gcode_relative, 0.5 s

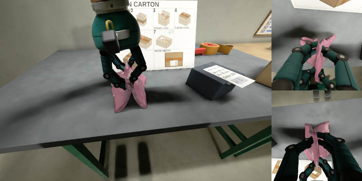R 404 -11 86, 0 -10 -99, 2 99 -10, 0, tips 0 -11 143, 12 6 145, -12 7 145. L 503 -12 86, 1 -9 -100, -2 -100 9, 0, tips 0 14 145, 12 -2 147, -12 -5 147. Base. Head -7 40. Camera 192 -10 235, 76 -9 -65, -12 -99 0

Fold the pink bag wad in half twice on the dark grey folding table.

T1 G91 G1 X-0.6 Y-27.4 Z30.4 A-12.2 B0.0 C-0.2 S0.0
T2 G91 G1 X-0.3 Y-27.0 Z29.9 A-12.3 B0.2 C-0.1 S0.5
